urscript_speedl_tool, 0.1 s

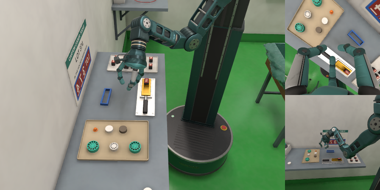R -57 683 774, -27 95 -18, -14 15 98, 35, tips 0 -26 152, 22 13 153, -22 13 153. Base. Camera 857, 0 70 72, 100 0 0

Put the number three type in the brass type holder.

speedl(in_tool([0.000, 0.000, 0.000, 0.00, 0.00, 0.00]), a=5)
rq_move(193)
set_thumb([0.000, 0.000, 0.000])
set_index([0.000, 0.000, 0.000])
set_middle([0.000, 0.000, 0.000])
set_base([0.000, 0.000, -0.60])
